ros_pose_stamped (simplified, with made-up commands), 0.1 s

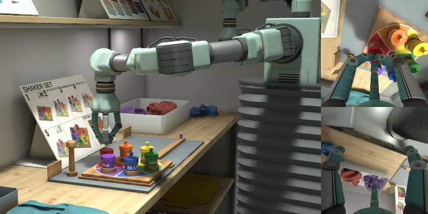R 408 -324 306, 0 0 -100, 0 100 0, 142, tips 0 -82 147, 71 41 147, -71 41 147. L 492 478 105, 0 1 -100, -42 -91 -1, 4, tips 0 10 146, 9 -4 146, -8 -5 146. Base. Camera -368 1642 447, 49 -86 -16, -87 -50 0
right_pose: {position: {x: 0.4083, y: -0.3245, z: 0.3061}, orientation: {x: -0.001, y: -1.000, z: 0.000, w: 0.000}}
right_gripper: {position: 0.1421}
right_thumb: {thumb_x: 0.0000, thumb_y: -0.0818, thumb_z: 0.1467}
right_index: {index_x: 0.0707, index_y: 0.0408, index_z: 0.1467}
right_middle: {middle_x: -0.0707, middle_y: 0.0408, middle_z: 0.1467}
left_pose: {position: {x: 0.4922, y: 0.4782, z: 0.1053}, orientation: {x: -0.976, y: 0.217, z: 0.001, w: 0.003}}
left_gripper: {position: 0.0036}
left_thumb: {thumb_x: 0.0000, thumb_y: 0.0099, thumb_z: 0.1457}
left_index: {index_x: 0.0087, index_y: -0.0044, index_z: 0.1458}
left_middle: {middle_x: -0.0083, middle_y: -0.0050, middle_z: 0.1458}
base: {forward: 0.0000, left: 0.0000, turn_left: 0.000}

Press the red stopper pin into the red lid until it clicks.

right_pose: {position: {x: 0.4082, y: -0.3245, z: 0.3061}, orientation: {x: -0.001, y: -1.000, z: -0.001, w: 0.001}}
left_pose: {position: {x: 0.4920, y: 0.4781, z: 0.0987}, orientation: {x: -0.976, y: 0.217, z: 0.001, w: 0.003}}
left_gripper: {position: 0.0000}
left_thumb: {thumb_x: 0.0000, thumb_y: -0.0023, thumb_z: 0.1387}
left_index: {index_x: -0.0065, index_y: 0.0051, index_z: 0.1358}
left_middle: {middle_x: 0.0077, middle_y: 0.0038, middle_z: 0.1351}
base: {forward: -0.0001, left: 0.0000, turn_left: 0.000}
